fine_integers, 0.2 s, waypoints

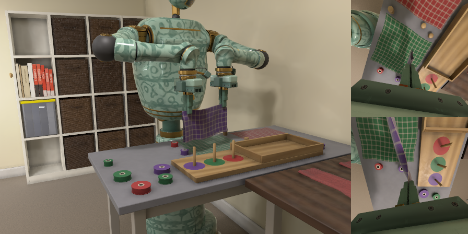R 379 -222 963, 1 0 -100, 100 -1 1, 2. L 377 -23 965, 0 -1 -100, 100 0 0, 2. Base. Camera 1175 -952 1155, -75 63 -20, 64 76 -2
37889,-22249,96281,22233,22023,89,196,37704,-2252,96513,22203,22140,-203,206,0,0,0

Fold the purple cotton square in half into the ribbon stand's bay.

39672,-18837,96369,22218,22108,-87,0,40671,1131,96534,22155,22225,-267,0,13,51,7
